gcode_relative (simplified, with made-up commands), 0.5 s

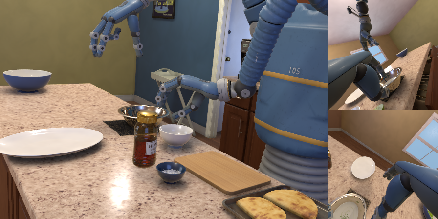R 752 -386 1216, 0 0 -100, 100 0 0, 154, tips 26 -18 196, 41 167 199, 11 168 200, -19 64 107. L 589 -229 1009, 43 -47 -77, -53 56 -64, 49, tips 27 -38 198, 37 -112 200, 7 -113 200, -22 -113 194. Camera 1380 940 1352, -53 -81 -24, -84 53 7

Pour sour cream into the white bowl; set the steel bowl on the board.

T2 G91 G1 X13.1 Y-15.0 Z-30.4 A0.0 B0.0 C0.0 S49.1
